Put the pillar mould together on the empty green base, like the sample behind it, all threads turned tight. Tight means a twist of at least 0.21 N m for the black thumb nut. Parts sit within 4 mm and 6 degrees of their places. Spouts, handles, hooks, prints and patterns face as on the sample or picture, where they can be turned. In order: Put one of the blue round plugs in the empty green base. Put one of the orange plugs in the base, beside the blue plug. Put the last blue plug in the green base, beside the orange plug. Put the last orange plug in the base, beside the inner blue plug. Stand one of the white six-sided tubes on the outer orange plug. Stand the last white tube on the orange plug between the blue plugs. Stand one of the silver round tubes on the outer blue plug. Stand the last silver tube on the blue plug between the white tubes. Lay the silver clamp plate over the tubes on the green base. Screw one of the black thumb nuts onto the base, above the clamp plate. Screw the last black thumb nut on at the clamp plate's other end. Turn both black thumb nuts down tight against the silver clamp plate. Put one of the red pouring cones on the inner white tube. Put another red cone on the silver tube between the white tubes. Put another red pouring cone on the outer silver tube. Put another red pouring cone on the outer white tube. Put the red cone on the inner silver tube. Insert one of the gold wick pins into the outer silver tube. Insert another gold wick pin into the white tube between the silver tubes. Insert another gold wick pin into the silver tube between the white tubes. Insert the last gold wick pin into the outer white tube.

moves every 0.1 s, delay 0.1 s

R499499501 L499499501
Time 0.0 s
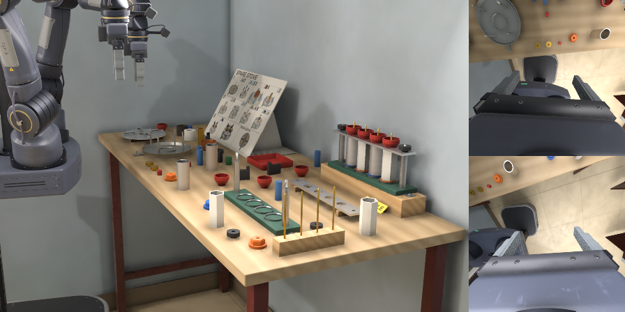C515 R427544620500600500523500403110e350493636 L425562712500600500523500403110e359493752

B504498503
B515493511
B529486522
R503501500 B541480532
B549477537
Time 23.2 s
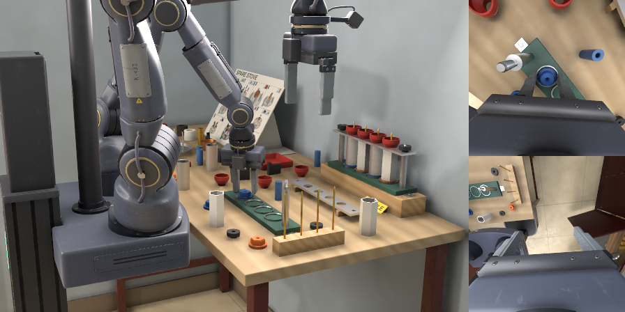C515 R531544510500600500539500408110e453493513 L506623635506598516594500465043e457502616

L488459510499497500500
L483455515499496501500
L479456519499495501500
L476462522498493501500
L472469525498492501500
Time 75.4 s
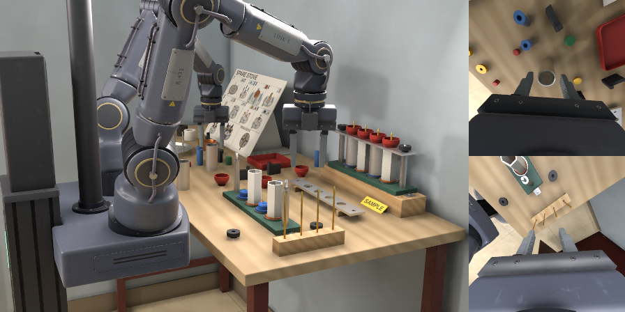C515 R538584555500600500599500490049e477496514 L481615714500600500599500489055e449504664

L499506499500500500460
hold
L499500499
L499499500500500500460
hold
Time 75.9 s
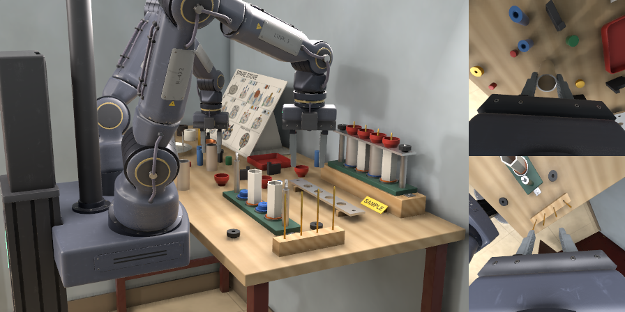C515 R538584555500600500599500490049e477496514 L481618714500600500599500489037e452505665

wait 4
L499498499
L499494499
L500486497
L501476495
L502464491
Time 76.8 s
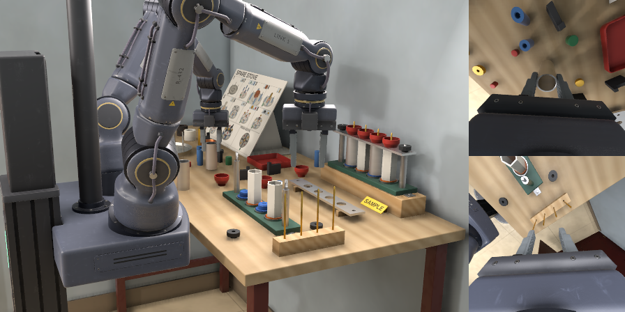C515 R538584555500600500599500490049e477496514 L481615713500600499599500489037e449503663

L504457487
L506455481
L507459474
L510468467
L513476459
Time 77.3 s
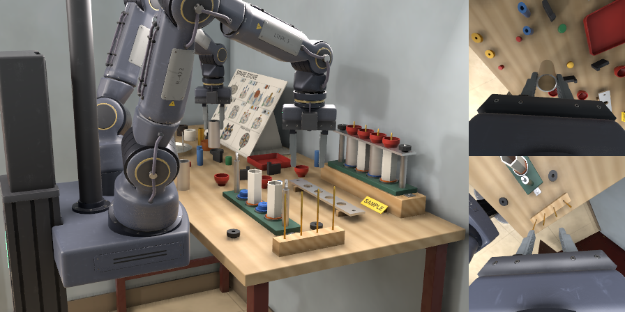C515 R538584555500600500599500490049e478496514 L484593703500600500599500489037e436495654

L514483453
L515487451
L516489449
L515489449
L516489448e497497484
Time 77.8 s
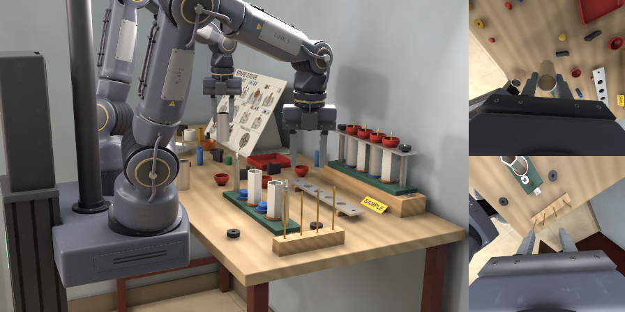C515 R538584555500600500599500490049e478496514 L492586678500600500599500489037e429492647

L516489449e500498482
L516491449
L516493449
L515499452
L513507456
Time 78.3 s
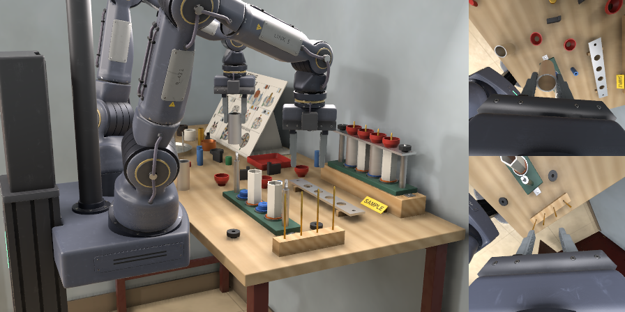C515 R538584555500600500599500490049e477496514 L500581654500600500599500489037e430491639

L510520464
L508532472
L505541482
L503544488
L501538493
